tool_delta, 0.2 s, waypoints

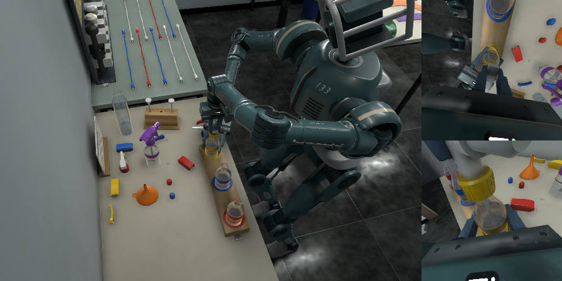R 48 1011 784, -24 38 -89, -97 -1 26, 56. L 54 896 788, -1 100 -1, -98 -1 -20, 20. Base. Camera 1087, 3 78 63, 100 -4 0

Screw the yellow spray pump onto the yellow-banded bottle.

R500500501500500500494 L499501501500500554480 B500500500
